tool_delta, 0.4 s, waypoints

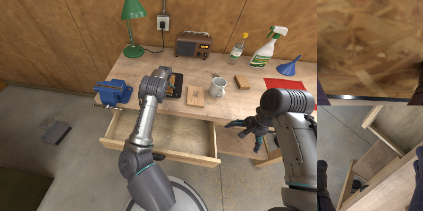R 255 389 160, 0 100 0, -57 0 82, 83, tips 0 -50 96, 8 49 97, -8 49 97. L 40 593 560, 6 94 33, 98 0 -18, 83, tips 0 55 93, 8 -53 94, -8 -54 93. Camera 1506, 0 81 58, 100 0 0

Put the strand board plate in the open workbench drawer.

R500500500 L485498495500499500499t500488505i500511504m500509504
